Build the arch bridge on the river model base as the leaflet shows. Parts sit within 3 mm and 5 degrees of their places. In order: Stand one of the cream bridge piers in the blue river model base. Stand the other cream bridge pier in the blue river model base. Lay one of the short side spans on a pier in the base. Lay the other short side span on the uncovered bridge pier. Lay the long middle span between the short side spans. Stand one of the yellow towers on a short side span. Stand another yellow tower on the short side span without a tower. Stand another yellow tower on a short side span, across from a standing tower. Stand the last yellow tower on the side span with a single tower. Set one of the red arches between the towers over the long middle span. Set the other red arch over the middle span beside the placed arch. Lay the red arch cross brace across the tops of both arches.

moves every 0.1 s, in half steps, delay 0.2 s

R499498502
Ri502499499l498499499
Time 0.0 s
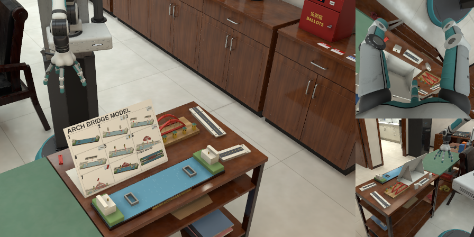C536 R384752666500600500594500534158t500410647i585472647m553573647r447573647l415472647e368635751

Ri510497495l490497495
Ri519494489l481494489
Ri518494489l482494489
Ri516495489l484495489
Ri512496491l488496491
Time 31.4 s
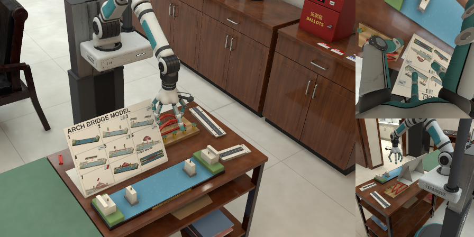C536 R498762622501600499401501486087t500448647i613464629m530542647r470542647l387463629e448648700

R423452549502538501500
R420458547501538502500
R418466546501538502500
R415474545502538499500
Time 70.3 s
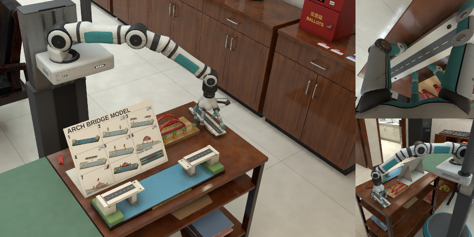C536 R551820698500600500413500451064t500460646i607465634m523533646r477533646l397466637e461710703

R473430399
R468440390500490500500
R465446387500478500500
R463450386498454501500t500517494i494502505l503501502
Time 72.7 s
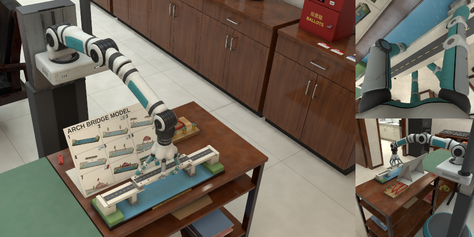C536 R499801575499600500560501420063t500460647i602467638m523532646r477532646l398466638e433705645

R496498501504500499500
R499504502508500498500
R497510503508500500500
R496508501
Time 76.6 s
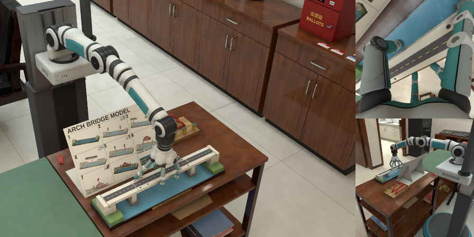C536 R498805575498600503560504420082t500451647i609464633m529540646r472540646l391464633e433712644

R496478501
R496470501
R496468501
R496474501
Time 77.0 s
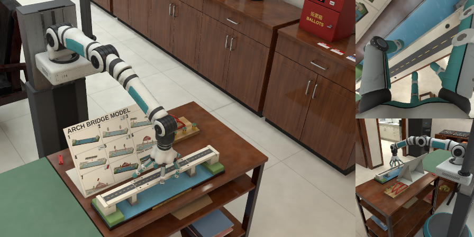C536 R498803575498600503560503420082t500451647i612463630m529540646r471540646l387463629e433710644

hold
hold
hold
R510484512t500504500m498497500r502497500
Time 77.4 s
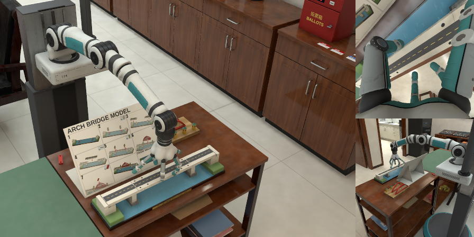C536 R498799575498600503560503420082t500451647i612463630m529540646r471540646l387463628e433707645

R524470524t500507500m496494500r504494500
R546464549t500510500m494492500r506492500
R562466573500502500500t500511500m494491500r506491500
R570468593502518501500t500511500m494491500r507491500
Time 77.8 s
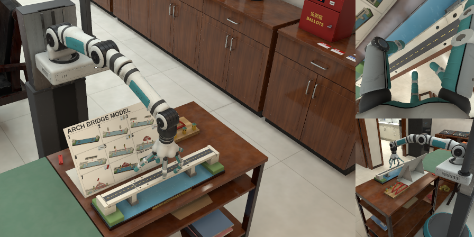C536 R502795578498600503560503420073t500456647i612463630m526536647r474536646l387463628e435704647

R568470605504540507500t500511500m493490500r507491500
R556478615507560510500t500511500m493490500r507490500
R545482620509572514500t500505500m497496500r503496500
R530486625507578517500t500504500m497496500r503496500
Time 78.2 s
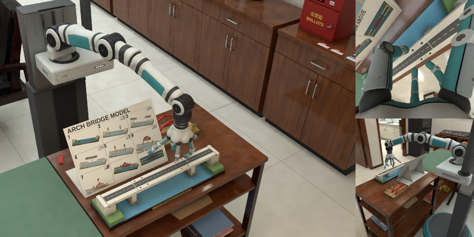C536 R515790595496600505548506412050t500468647i612463630m520527647r481527647l387463628e440701654

R515492631506580519500t500503499m499498499r501498499l501501501
R496498631504580520500t500508496i499501501m496494497r504495497l504502504
R481508629505578522500t500501500i500500499m499498500r501498500l500500501
R464520622503578524500t500503499i500501500m498498499r502498499l501500501
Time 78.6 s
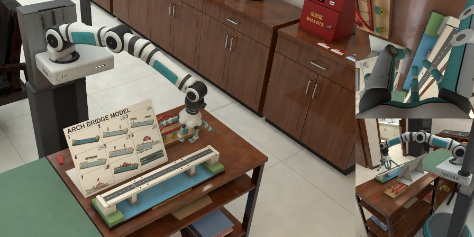C536 R523788622489599513493512401035t500475647i612463630m515521647r485521647l387463629e446695665

R453534613502576527500t500506498i495501504m496495498r503495498l503501503
R448550591501566525500t500498501i501500499m501501501r499501501l499500499
R454562568500552519500m501502502r499501502
R470558538500532513500l497499497
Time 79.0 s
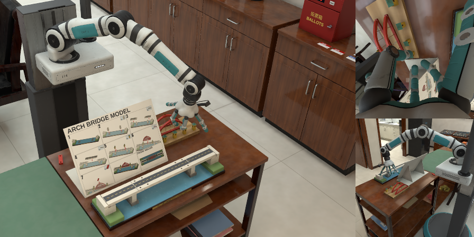C536 R517792649483596522439507421026t500481645i611464631m513518645r487518645l389464631e446684674

R486544515500514506500r499501501l497499497
R495524504
R496508501
hold
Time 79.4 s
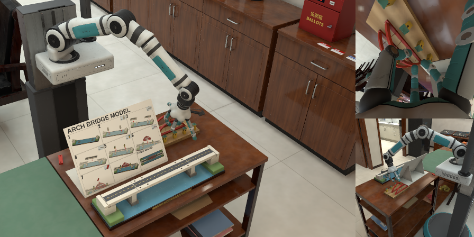C536 R510804658479594527420499440031t500477646i612464629m514519647r486519647l389464631e447685675

hold
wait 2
R498496499
hold
hold
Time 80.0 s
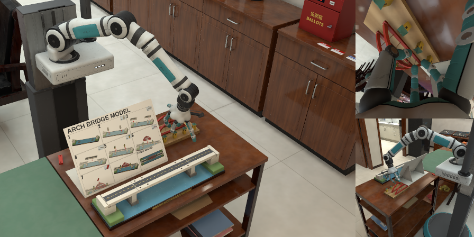C536 R510805658479594527420499440031t500476646i612464629m514519647r486519647l388464631e448686675

hold
R500508500
R500520500
R498534501
R498540501
R498538501
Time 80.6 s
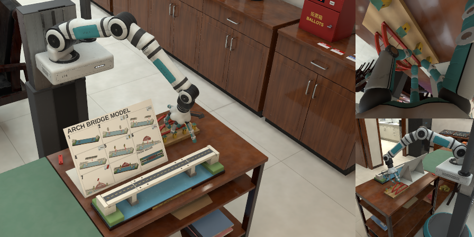C536 R510808658479594527420499440031t500476646i612464629m514519647r486519647l388464630e449689675

R498526501
R498512501
hold
hold
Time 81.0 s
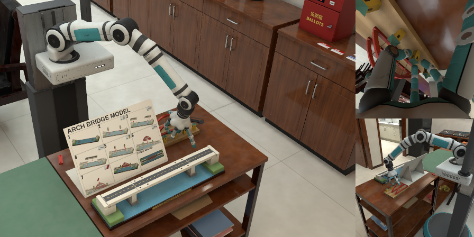C536 R511816658479594527420499440031t500476646i612464629m514519647r486519647l388464630e450694674

Rt500501500m499498500r501498500l499499499
Rt500505500m497495500r503496500
Rr503496500
Rt500505500m497495499r504495499l499500499
Rt500505500m496495499r504495499
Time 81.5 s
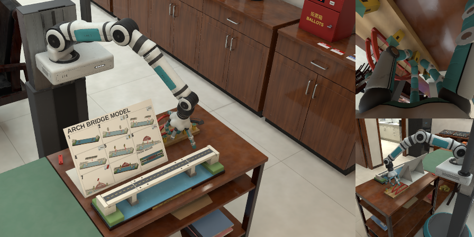C536 R511816658479594527420499440026t500479646i612464629m512517647r487517647l388463630e450694674

Rt500505500m497496500r503496500
Rt500505500m497496500r503496500
Rt500501499m499499499r500499499
Rt500505497i499500501m497496497r503497497l499500499
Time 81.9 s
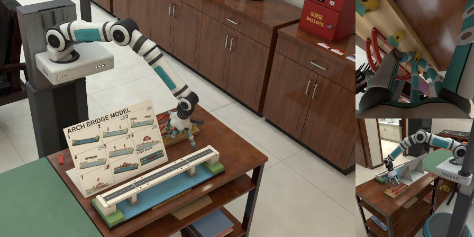C536 R511816658479594527420499440015t500484647i612464629m509513647r491513647l389464631e450694674

Rt500509494i497501503m496493495r505494495l502501502
R496496501t500511494i494502505m495492495r505493495l506502505
R496486499i494502505l507502506
R498472499i494502505r504493496l507502505
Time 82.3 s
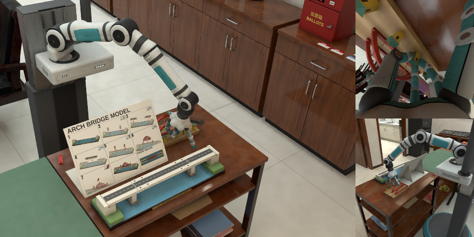C536 R511816658479594527420499440013t500485646i611464631m508512646r492512646l391465632e450694674

R498452499i494502505l506502504
R498432499499498498500i494502504l505501503
R501402491500486494500i494502504l506502504
R504382480501472489500i493502504r503493496l507502504
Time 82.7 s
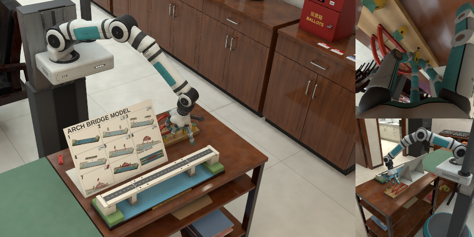C536 R511807658480594527420500440012t500485646i603467637m508512646r492512645l400467639e448687675

R508374464500450481500i493502504m496492495
R512378450501430475500i493502504
R514386431498418473500i495502503l504501502
R515400414496416474500i495502503l504501502
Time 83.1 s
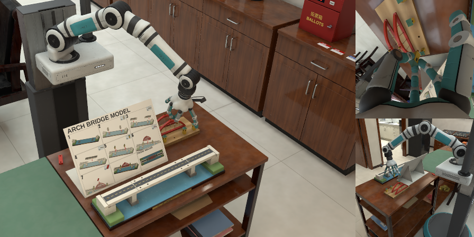C536 R512785652484596522440508421012t500485646i596469641m508512646r492512645l406469643e443676676

R517418399495414476500
R515432386494414479500
R511452379490414480500
R505466373488414483500
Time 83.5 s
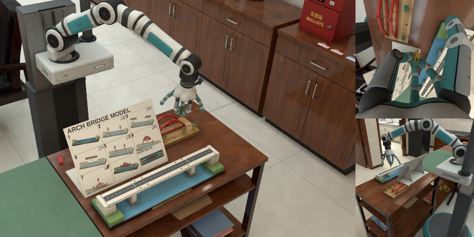C536 R517764629492599510508510401012t500485646i590471645m508511646r492512645l410470645e437671672

R496484370487412485500
R487498368484412488500
R475512372482414489500
R464520377481414491500
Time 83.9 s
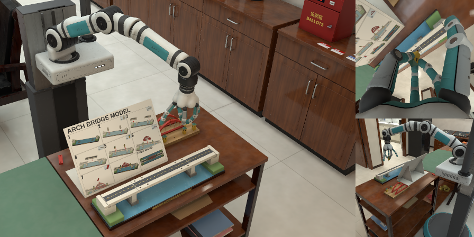C536 R518760601501600499566498425012t500485646i590471645m508511646r492512645l410470645e436679662

R452532383477414494500
R441542390476414497500
R430548402475416499500
R422554415473418502500
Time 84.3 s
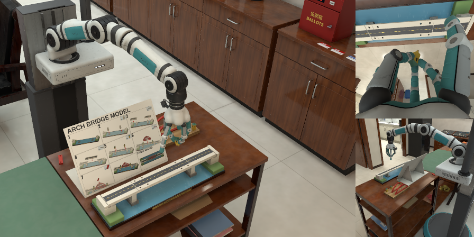C536 R511765578508599488595489472012t500485646i590471645m508511646r492512645l410470645e433683655

R412558431472420504500i499500500m497491496r502493497l501501500
R405562443473422506500
R404564458477436507500
R408562472481454506500
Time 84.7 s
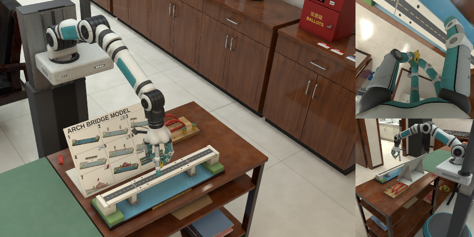C536 R494777560516596478594492533012t500485646i589471645m508511646r492512646l411471645e424680648

R433554485489474504500
R460542493
R481526500498498501500
hold
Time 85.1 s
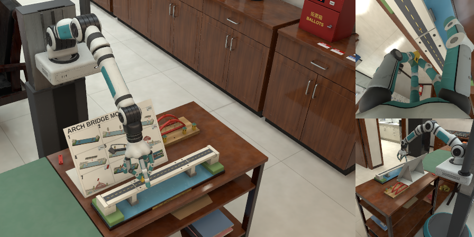C536 R479789554521594473580500560012t500485646i589471645m508511646r492511646l411471645e417677644

R497498503
R499498502
hold
hold
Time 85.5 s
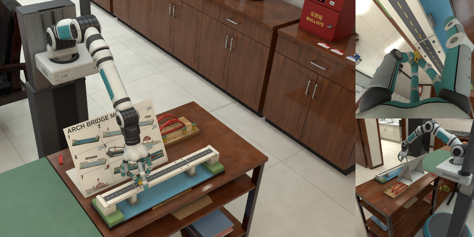C536 R477792554521594472580500560012t500485646i589471645m508511646r492511646l411471645e416678643

R498504501502500501500
R498508501503502503500
R498510501503502503500
R499508502
R498506501
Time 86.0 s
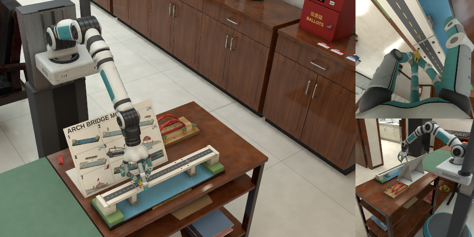C536 R477793554519594473580501560012t500485646i589471645m508511646r492511646l411471645e417680643

R498504501
R498502501
hold
hold
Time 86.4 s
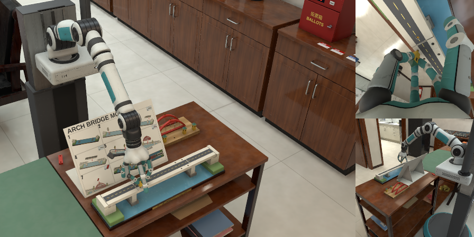C536 R477795554518595474580501559012t500485646i589471645m508511646r492511646l411471645e417681642

hold
R498504501
R498510501t500511494m498491495
R498512501
R498510501
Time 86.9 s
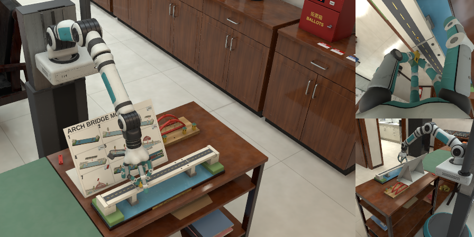C536 R477796554518595474580501559012t500485646i589471645m508511646r492511646l411471645e417682642

hold
hold
hold
hold
